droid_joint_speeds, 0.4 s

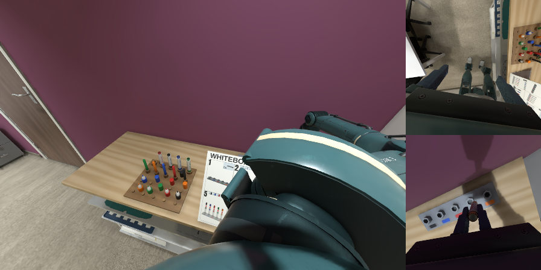R joints 101 131 -108 74 81 -68 25, 27 -771 152, 5 -20 -98, -98 -19 -1, 19. L joints 125 38 -97 105 -59 97 -113, 393 140 443, 0 0 -100, 0 -100 0, 110. Torso joints 481. Base. Head -52 36. Camera 83 -69 624, 50 -64 -59, -79 -62 0

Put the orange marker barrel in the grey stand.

[0.13, -0.04, -0.12, -0.48, 0.08, 0.11, -0.30, 0.88, 0.00, 0.00, 0.00, 0.00, 0.00, 0.00, 0.00, 0.00, 0.000, 0.000, 0.000, 0.000, 0.00, 0.00]
